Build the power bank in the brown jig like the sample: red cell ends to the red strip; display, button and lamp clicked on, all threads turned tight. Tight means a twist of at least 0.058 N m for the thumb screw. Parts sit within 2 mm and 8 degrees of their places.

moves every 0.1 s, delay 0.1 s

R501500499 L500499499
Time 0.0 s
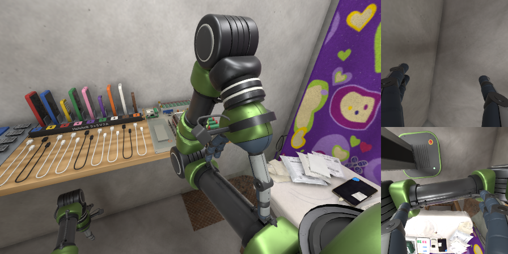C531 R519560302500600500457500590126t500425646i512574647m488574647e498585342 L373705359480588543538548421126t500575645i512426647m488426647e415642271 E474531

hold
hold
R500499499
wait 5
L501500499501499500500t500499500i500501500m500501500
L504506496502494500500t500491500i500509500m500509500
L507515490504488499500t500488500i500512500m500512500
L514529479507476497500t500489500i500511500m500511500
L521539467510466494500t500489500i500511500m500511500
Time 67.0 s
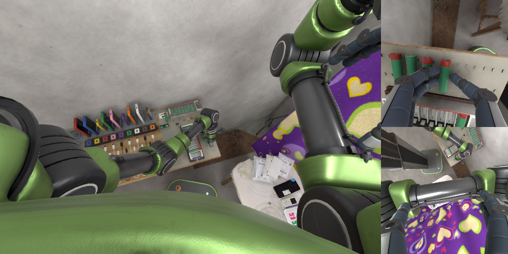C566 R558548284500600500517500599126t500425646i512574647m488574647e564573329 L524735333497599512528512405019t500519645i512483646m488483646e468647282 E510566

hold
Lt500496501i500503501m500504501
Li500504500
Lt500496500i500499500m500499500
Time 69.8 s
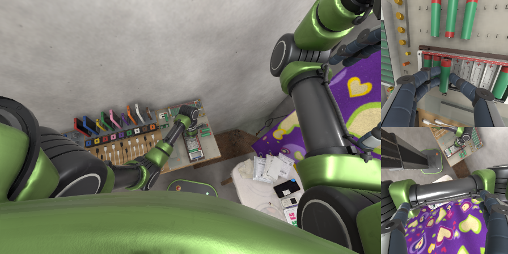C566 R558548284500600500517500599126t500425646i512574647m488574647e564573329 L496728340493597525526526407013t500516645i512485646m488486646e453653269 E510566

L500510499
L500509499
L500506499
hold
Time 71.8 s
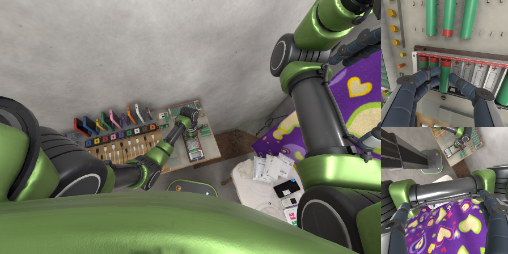C566 R558548284500600500517500599126t500425646i512574647m488574647e564573329 L496732340493597525526526407013t500516645i512485646m488486646e454652270 E510566

hold
hold
hold
hold
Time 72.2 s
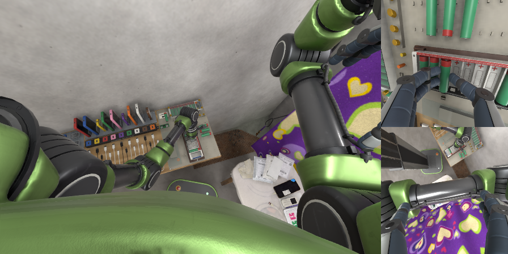C566 R558548284500600500517500599126t500425646i512574647m488574647e564573329 L496732340493597525526526407013t500516645i512485646m488486646e454652270 E510566

hold
hold
hold
hold
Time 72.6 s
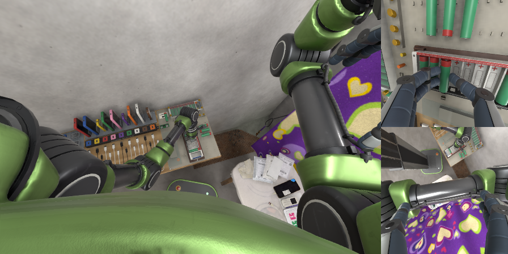C566 R558548284500600500517500599126t500425646i512574647m488574647e564573329 L496732340493597525526526407013t500516645i512485646m488486646e454652270 E510566

hold
hold
hold
Lt500495498i500504498m500505498
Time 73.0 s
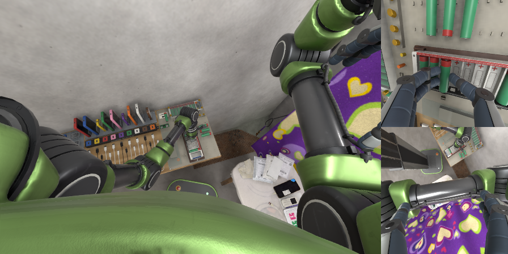C566 R558548284500600500517500599126t500425646i512574647m488574647e564573329 L496732340493597525526526407013t500516645i512485646m488486646e454652270 E510566

Lt500499500i500501500m500501500
Lt500501500i500499500m500499500
Lt500502500i500497500m500498500
Li500498500m500498500
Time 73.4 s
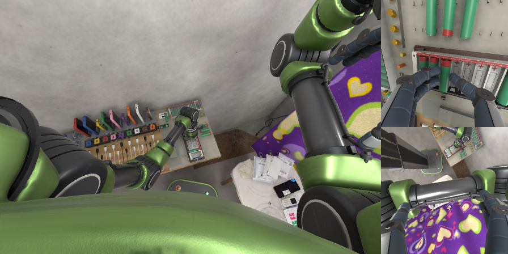C566 R558548284500600500517500599126t500425646i512574647m488574647e564573329 L496732340493597525526526407016t500517645i512484646m488484647e454652270 E510566

Lm500498500
L500498499t500501500i500499500
L501493499m500499500
L507488499499500500500
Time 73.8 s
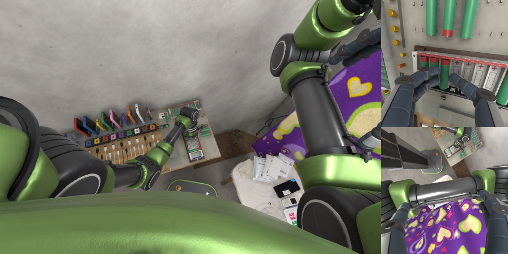C566 R558548284500600500517500599126t500425646i512574647m488574647e564573329 L496730340493597525526526407019t500519645i512482646m488483647e454652270 E510566

L522485499497500499500
L540486500494500498500
L558492501492500498500
L564497502491499497500
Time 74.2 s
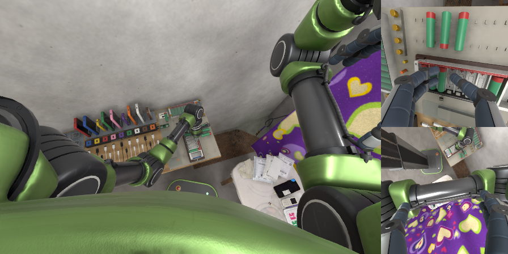C566 R558548284500600500517500599126t500425646i512574647m488574647e564573329 L510727340494598518526519405019t500519645i512482646m488482647e459651276 E510566

L554502501493499498500
L536503500495499498500
L517503499
hold
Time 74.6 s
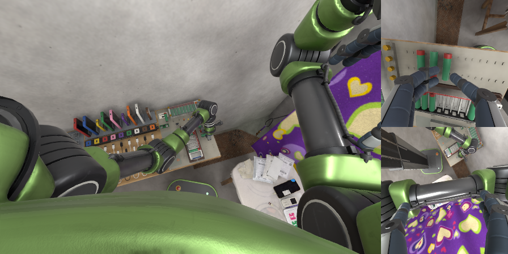C566 R558548283500600500517500599126t500425646i512574647m488574647e563573328 L522728340496599512528513405019t500519645i512482646m488482647e468646284 E510566

L500500498
hold
hold
hold
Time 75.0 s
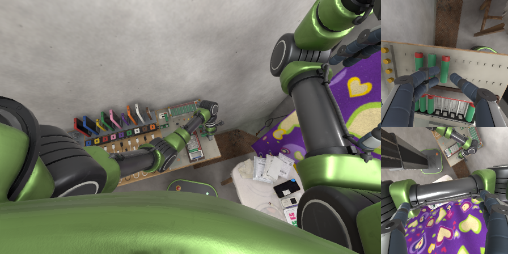C566 R558548283500600500517500599126t500425646i512574647m488574647e564573329 L523728340496599512528513405019t500519645i512482646m488482647e469646285 E510566

hold
L499504500
L498509500
L498516501
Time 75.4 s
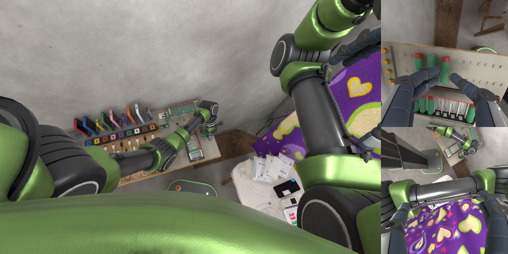C566 R558548283500600500517500599126t500425646i512574647m488574647e564573328 L522730341496599512528513405019t500519645i512482646m488482647e469645285 E510566

L498518501
L499516501
L499511500
hold
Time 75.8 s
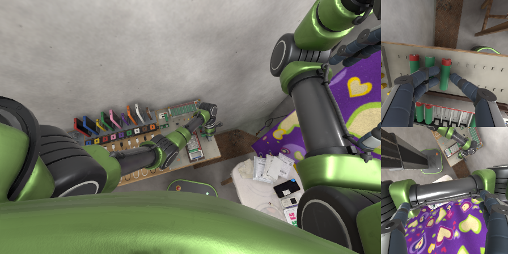C566 R558548283500600500517500599126t500425646i512574647m488574647e564573328 L522735341496599512528513405018t500519645i512483646m488484646e470644288 E510566

L499502499
Li500498501m500497501
Li500497501
hold
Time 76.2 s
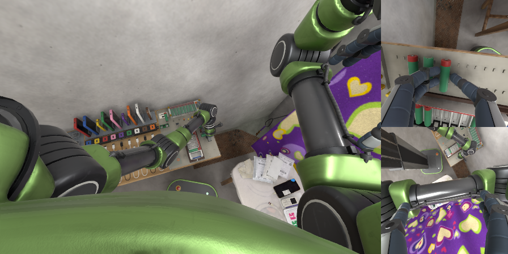C566 R558548284500600500517500599126t500425646i512574647m488574647e564573329 L522735341496599512528513405018t500519645i512484646m488484646e471644288 E510566

Lm500496501
Lt500495500i500503501m500503501
hold
Lt500495500i500504500m500504500
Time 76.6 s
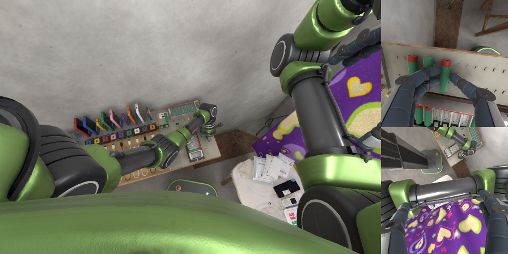C566 R558548284500600500517500599126t500425646i512574647m488574647e564573329 L522735341496599513528513405014t500517646i512485647m488485647e471644288 E510566

Lt500498499i500501499m500501499
Lt500495497i500503498m500503498
Lt500491496i500505498m500506498
L499498499t500492497m500506498
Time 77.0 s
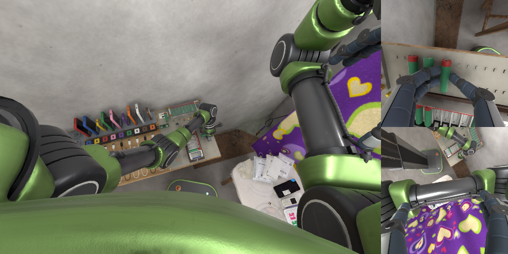C566 R558548284500600500517500599126t500425646i512574647m488574647e564573329 L522735341496599512528513405013t500516645i512486646m488486646e471644288 E510566

L499493499
L498486499
L494477498501500499500i500506498
L484475494502500500500
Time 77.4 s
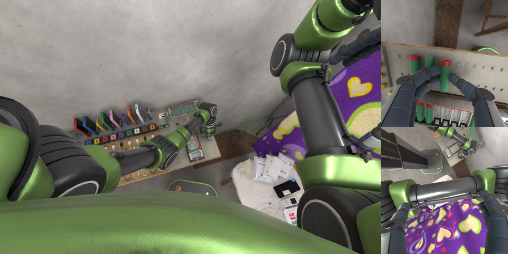C566 R558548283500600500517500599126t500425646i512574647m488574647e564573328 L521730341497599513528513405013t500516645i512485646m488486646e469645286 E510566

L468479490505500501500
L453487486507501502500
L444494484508500503500
L446499484508500503500
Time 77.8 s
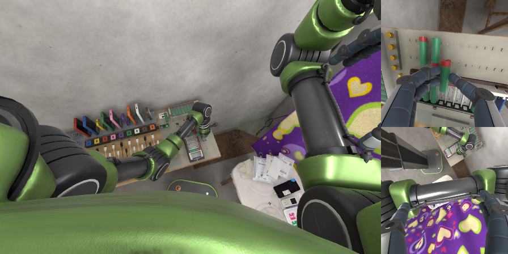C566 R558548283500600500517500599126t500425646i512574647m488574647e564573328 L509726338495598519527520406013t500516645i512485646m488486646e458651274 E510566

L459502488506500502500
L475503492
L489502497502500501500
hold
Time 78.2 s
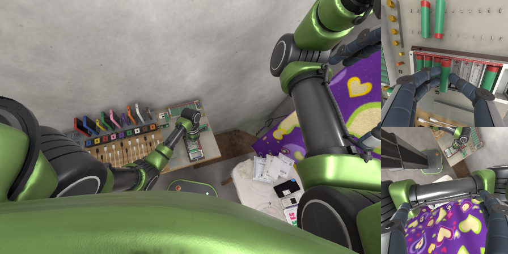C566 R558548284500600500517500599126t500425646i512574647m488574647e564573329 L498727335494597525527525407013t500516645i512485646m488486646e452653266 E510566

hold
hold
hold
hold
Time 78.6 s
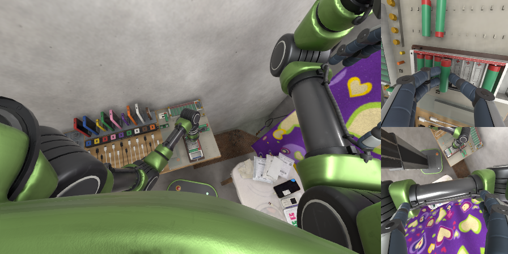C566 R558548284500600500517500599126t500425646i512574647m488574647e564573328 L498727335493597525526526407013t500516645i512485646m488486646e451653265 E510566

hold
L499502499
L499506499
L499509498500500501500
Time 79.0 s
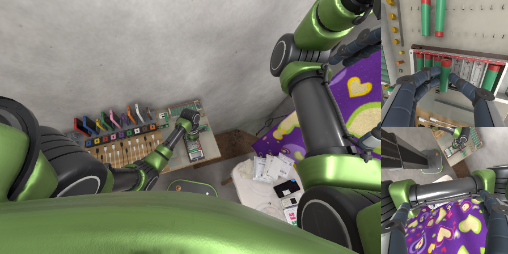C566 R558548284500600500517500599126t500425646i512574647m488574647e564573329 L498728335493597525527526407013t500516645i512485646m488486646e452653265 E510566

L499511498
L499509498
L500507499
hold
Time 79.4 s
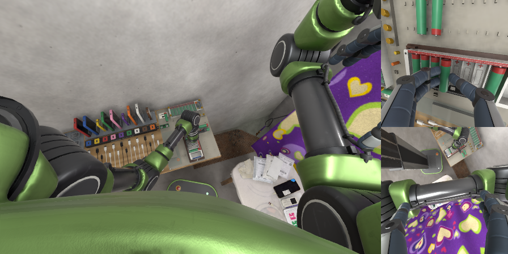C566 R558548284500600500517500599126t500425646i512574647m488574647e564573329 L497732335492597525526526407013t500516645i512485646m488486646e452653266 E510566

hold
hold
hold
Lt500495498i500505498m500505498
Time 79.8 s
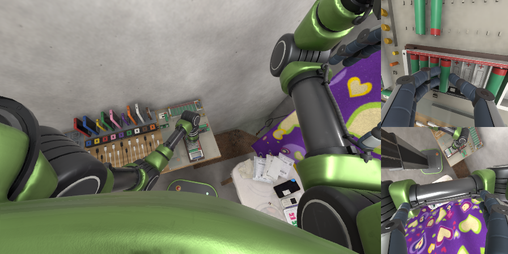C566 R558548284500600500517500599126t500425646i512574647m488574647e564573329 L497732335492597525526526407013t500516645i512485646m488486646e452653266 E510566

Lt500498499i500502499m500502499
Lt500501500i500499500m500499500
Lt500502500i500498500m500498500
Li500498500
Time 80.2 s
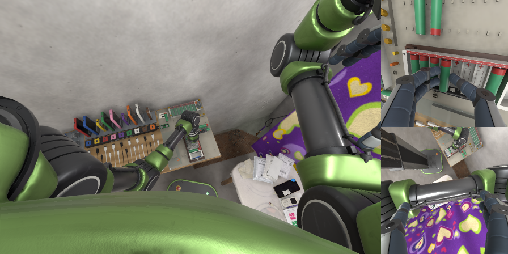C566 R558548284500600500517500599126t500425646i512574647m488574647e564573329 L497732335492597525526526407016t500517645i512484646m488484646e452653266 E510566

L500494499
L502488500499500500500m500499500
L515485507497500499500i500499500
L530485517495500498500t500501500m500499500
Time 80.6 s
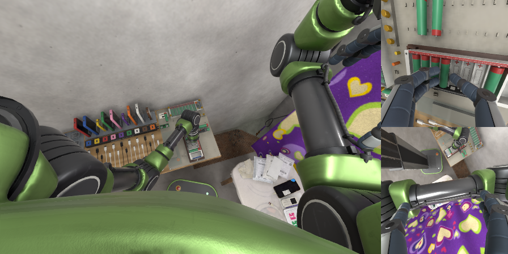C566 R558548284500600500517500599126t500425646i512574647m488574647e564573329 L500728336493597523526524407018t500518645i512483646m488483646e453653267 E510566

L547490528493500497500m500499500
L556496534491500497500
L549501530492500497500
L536503521494500498500
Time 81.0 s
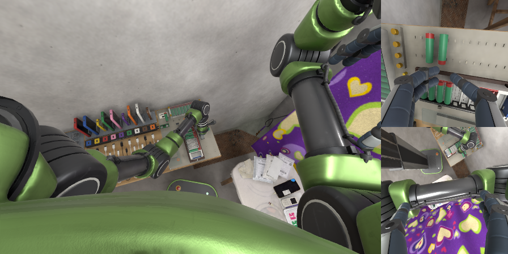C566 R558548284500600500517500599126t500425646i512574647m488574647e564573328 L517727346496599514527514405019t500519645i512482646m488482646e466646285 E510566

L519503509
L507500503
hold
hold
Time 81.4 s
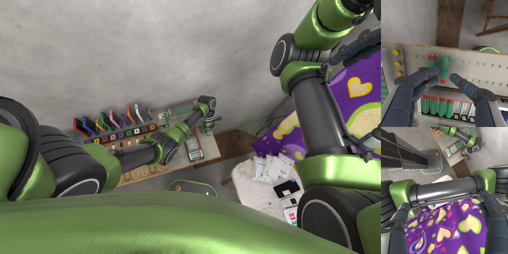C566 R558548283500600500517500599126t500425646i512574647m488574647e564573328 L520728348496599512527513405020t500519645i512482646m488482646e470643290 E510566

hold
hold
L500500500
hold
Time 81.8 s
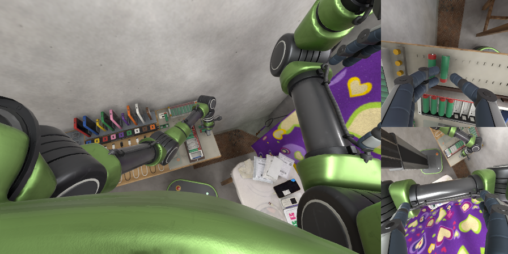C566 R558548283500600500517500599126t500425646i512574647m488574647e564573328 L520728348496599512527513405020t500519645i512482646m488482646e470643290 E510566

hold
L499502499
L499507500
L499513501
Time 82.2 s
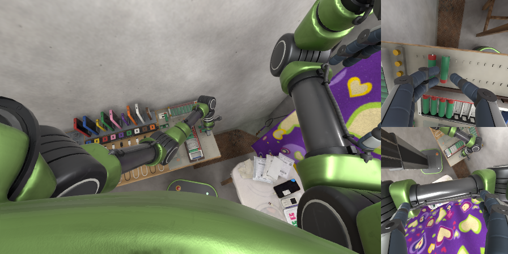C566 R558548283500600500517500599126t500425646i512574647m488574647e564573329 L520729348496599512527513405020t500519645i512482646m488482646e470643291 E510566

L499518501
L499517501500499499500
L499513500
L499507500
